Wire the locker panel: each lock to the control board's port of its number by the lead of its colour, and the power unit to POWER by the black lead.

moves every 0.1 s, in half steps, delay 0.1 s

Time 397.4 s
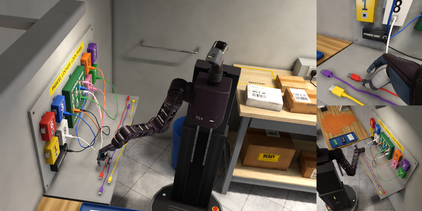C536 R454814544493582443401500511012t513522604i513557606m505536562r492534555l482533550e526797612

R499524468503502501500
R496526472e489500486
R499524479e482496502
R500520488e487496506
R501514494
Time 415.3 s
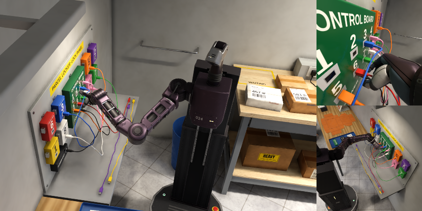C536 R421763604443582506510500599012t513522604i513557606m505537563r491534555l482532550e495752540

hold
hold
R506496501
R507494503t500504500i500495500
Rt501506499i501492498m500500499r500500499l500501500
R504496502t500503500i500496499m499500500r500501500
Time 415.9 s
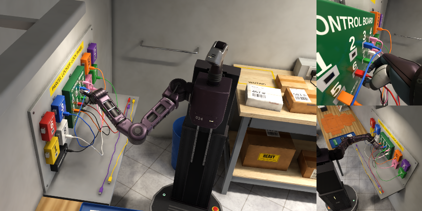C536 R421763604443582506510500600007t513525604i513553605m506537562r491533555l482532550e495752540

Rt500507499i501492498m500500499r500500499
R503498501t500500501i500502501m500500501r500500501
Rt501507498i501494498m500500499r500500499
Rt500502501i500499501m500500501r500500501
Rt500503501
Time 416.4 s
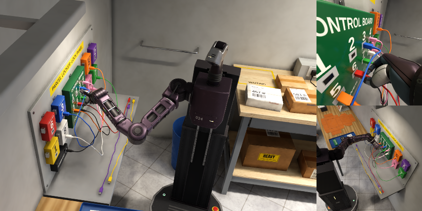C536 R421762604443582506510500600000t513531604i514548604m505537562r491534555l482533550e495752540

Rt499498501i499503501
Rt500505498i500496498m500500499r500500499l500500499
Rt501512496i502488496m500500497r500500497l500500498
Rt501512496l501500498
Rt501509497i501492497m500500497r500500497l501500498
R500500500t501506498i501495498m500500497l501500498
